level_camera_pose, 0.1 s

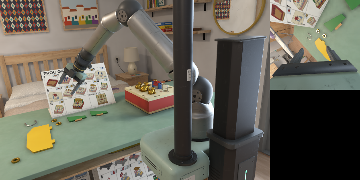R -386 289 1070, -63 78 4, 73 61 -30, 80. Base. Camera 502, -2 29 96, 100 7 0
R404572517437578504573561470080 B500500500

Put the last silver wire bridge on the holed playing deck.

R404572518 B499544500
